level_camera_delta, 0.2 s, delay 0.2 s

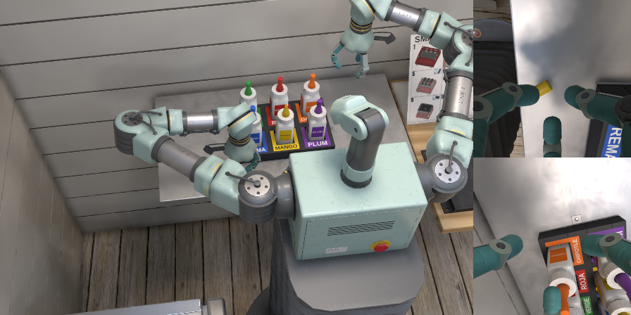R 315 1260 1229, -1 100 1, -60 0 -80, 60, tips 0 -38 146, 33 19 146, -33 19 146. L -18 1437 984, 0 100 0, -61 0 79, 28, tips 0 22 146, 19 -11 146, -19 -11 147. Base. Camera 1497, -2 81 58, 100 2 0

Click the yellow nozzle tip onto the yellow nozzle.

R500500500500500500501t500499500i500500500m500500500 L501527500500500500501t500501500i500500500m500500500 B500500500
